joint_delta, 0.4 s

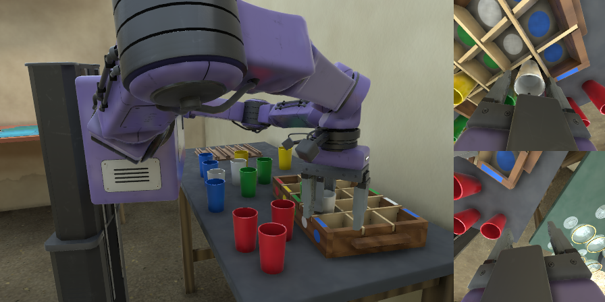R joints 146 64 37 127 -45 -93 29, 400 -263 139, 0 0 -100, 76 -64 0, 74. L joints 78 7 101 86 -61 -121 79, 461 -62 80, 0 0 -100, -64 -77 0, 74. Torso joints 690. Base. Camera 183 -761 384, 7 97 -24, 100 -8 -3

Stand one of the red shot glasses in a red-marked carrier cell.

L534499502501545484516500 B500500500
